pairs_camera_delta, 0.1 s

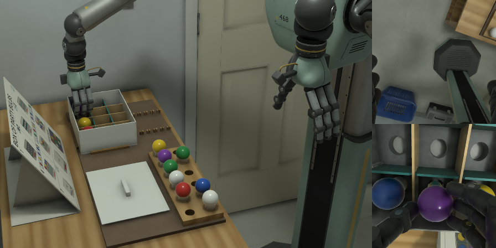R -369 -60 1884, -1 86 51, 46 46 -76, 39, tips 0 -27 145, 23 23 146, 0 30 147, -23 22 146. L 245 -14 1141, 0 86 51, -55 -42 72, 126, tips 0 76 145, 23 -74 147, 0 -74 147, -23 -74 147. Base. Camera 1014, 0 -86 -51

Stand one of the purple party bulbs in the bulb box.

R: position x=+0 y=+8 z=+5 grip=-15 thumb thumb_x=+0 thumb_y=+5 thumb_z=-1 index index_x=+0 index_y=-1 index_z=+0 middle middle_x=+0 middle_y=-9 middle_z=-2 ring ring_x=+0 ring_y=-1 ring_z=+0 | L: position x=+0 y=+0 z=+0 | base forward=+0 left=+0 turn_left=+0.0
